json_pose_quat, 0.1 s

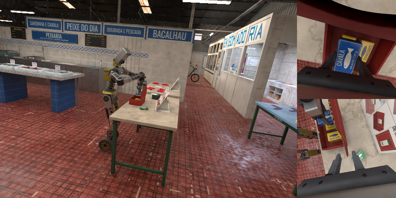R 453 -221 262, 4 37 -93, 100 -10 0, 33. L 396 8 135, 0 0 -100, -9 -100 0, 59. Base. Camera 711 -2341 711, -7 96 -26, 99 10 10
{"right": {"position": [0.453, -0.221, 0.262], "rotation": [0.129, -0.726, -0.660, -0.142], "gripper": 0.033}, "left": {"position": [0.396, 0.008, 0.135], "rotation": [0.002, 0.999, -0.045, 0.000], "gripper": 0.059}, "base": [0.000, 0.000, 0.000]}

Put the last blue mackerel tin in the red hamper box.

{"right": {"position": [0.453, -0.220, 0.262]}, "left": {"position": [0.397, 0.008, 0.135], "rotation": [0.001, 0.999, -0.046, -0.002], "gripper": 0.049}}
